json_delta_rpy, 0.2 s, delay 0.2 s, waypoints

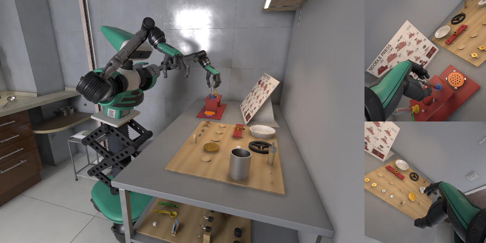R 471 -238 329, 5 0 -100, 100 0 5, 79, tips 15 0 124, 24 93 126, 7 94 125, -10 40 66, -21 39 60. L 554 273 195, 0 0 -100, -97 25 0, 25, tips 15 -27 124, 24 -66 125, 6 -67 125, -10 -40 66, -21 -39 59. Base. Camera 767 -1090 447, -28 90 -35, 95 30 0

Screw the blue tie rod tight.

{"right": {"position": {"x": -0.2, "y": -0.6, "z": 1.0}, "rotation": {"roll": 0.1, "pitch": 0.2, "yaw": -0.6}, "grip": 0.83, "thumb": {"thumb_x": 0.0, "thumb_y": -0.1, "thumb_z": 0.0}, "index": {"index_x": 0.0, "index_y": 0.8, "index_z": 0.0}, "middle": {"middle_x": -0.1, "middle_y": 0.6, "middle_z": 0.0}, "ring": {"ring_x": -0.1, "ring_y": 0.0, "ring_z": 0.0}, "little": {"little_x": 0.2, "little_y": 0.0, "little_z": 0.1}}, "left": {"position": {"x": 0.0, "y": -0.4, "z": 1.2}, "rotation": {"roll": 0.0, "pitch": 0.0, "yaw": 50.4}, "thumb": {"thumb_x": 0.1, "thumb_y": 0.7, "thumb_z": 0.0}, "index": {"index_x": 0.0, "index_y": -0.1, "index_z": 0.0}, "middle": {"middle_x": 0.0, "middle_y": -0.5, "middle_z": 0.0}, "ring": {"ring_x": 0.0, "ring_y": -0.1, "ring_z": -0.9}, "little": {"little_x": 0.1, "little_y": -0.1, "little_z": -0.1}}, "base": {"forward": 0.1, "left": -0.4, "turn_left": 0.0}}
